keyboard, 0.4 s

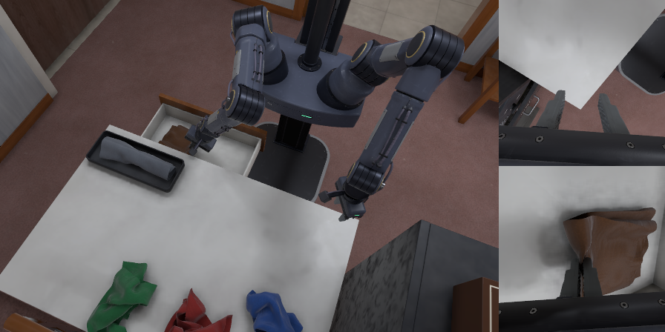R -173 1257 754, -39 90 16, -84 -43 34, 4. L 319 988 385, 0 100 0, -15 0 99, 44. Base. Camera 1940, 4 88 47, 100 -5 0

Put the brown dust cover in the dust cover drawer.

R> d5 f5 s2 x4
